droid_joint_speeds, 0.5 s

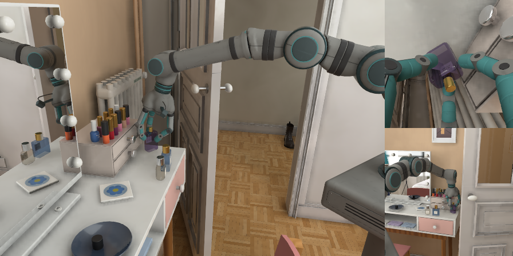R joints -36 55 9 42 2 58 -6, 724 431 67, 21 19 -96, 73 62 28, 36, tips 0 -29 179, 23 13 179, -24 14 179. Camera -207 897 503, 76 -54 -37, -57 -82 2

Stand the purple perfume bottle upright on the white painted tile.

[0.00, -0.03, -0.02, 0.00, 0.00, 0.04, 0.00, 0.93, 0.000, 0.045, -0.020, -0.040, -0.024, -0.027, 0.051, -0.031, -0.029]
